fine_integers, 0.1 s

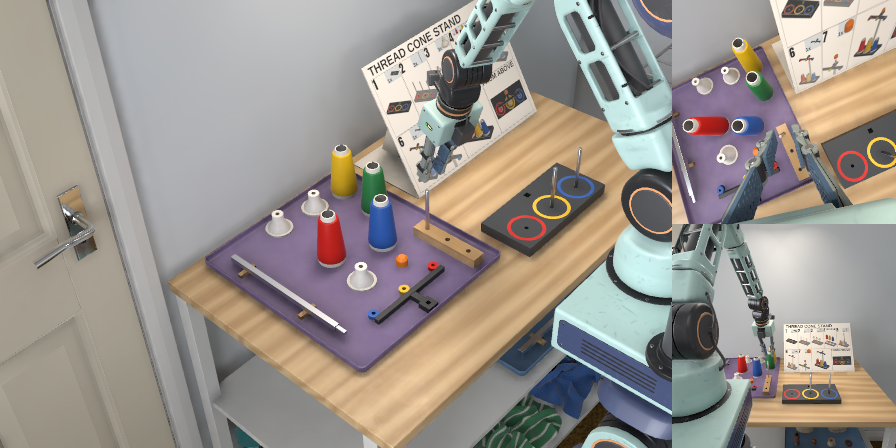R 541 -96 176, 32 -7 -94, -19 -98 1, 27. Base. Camera -394 1028 1287, 56 -52 -65, -72 -69 -7
54081,-9564,17581,30454,-2863,5149,2685,0,0,0

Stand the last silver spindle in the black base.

54588,-8827,16781,30531,-2467,5164,2685,-14,-26,1
